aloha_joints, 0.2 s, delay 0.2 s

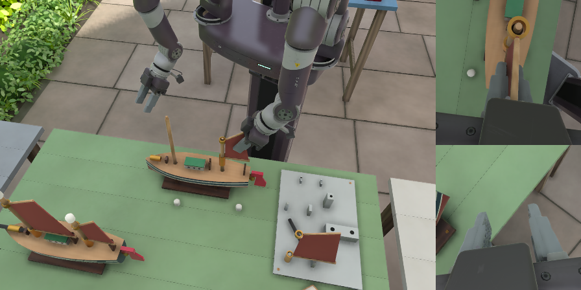R joints 17 24 69 105 0 -55 0, 359 -278 172, 59 -18 -79, -29 -96 0, 47. L joints 8 16 53 109 -77 -29 5, 357 122 229, 21 -45 -87, -90 -43 0, 7. Torso joints 897. Base. Camera 897 430 1028, -50 -36 -79, -58 81 0
[0.139, 0.271, 0.925, 1.897, -1.346, -0.512, 0.088, 0.07, 0.292, 0.412, 1.196, 1.836, -0.003, -0.969, 0.007, 0.50, 0.897, 0.000, 0.000, 0.000]

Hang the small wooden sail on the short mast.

[0.139, 0.289, 0.960, 1.863, -1.314, -0.517, 0.052, 0.00, 0.292, 0.413, 1.197, 1.836, -0.003, -0.969, 0.007, 0.50, 0.897, 0.000, 0.000, 0.000]
